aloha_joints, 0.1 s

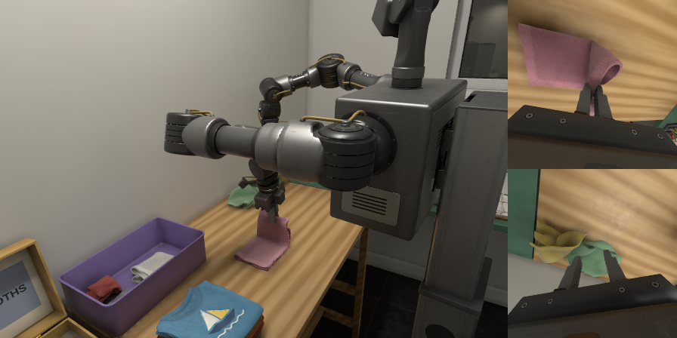R joints 104 24 -118 76 -71 18 102, 615 -259 186, 0 0 -100, -65 76 0, 41. L joints 91 10 -108 116 -62 -11 18, 404 16 107, 2 -22 -98, 9 -97 22, 8. Torso joints 753. Base. Camera -161 784 662, 59 -71 -37, -78 -63 -4
[1.583, 0.173, -1.879, 2.025, -1.076, -0.197, 0.319, 0.08, 1.815, 0.412, -2.062, 1.330, -1.240, 0.310, 1.784, 0.37, 0.753, 0.000, 0.000, 0.000]

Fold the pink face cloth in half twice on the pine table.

[1.571, 0.292, -1.894, 2.102, -1.001, -0.242, 0.249, 0.07, 1.815, 0.412, -2.062, 1.331, -1.240, 0.309, 1.784, 0.37, 0.753, 0.000, 0.000, 0.000]
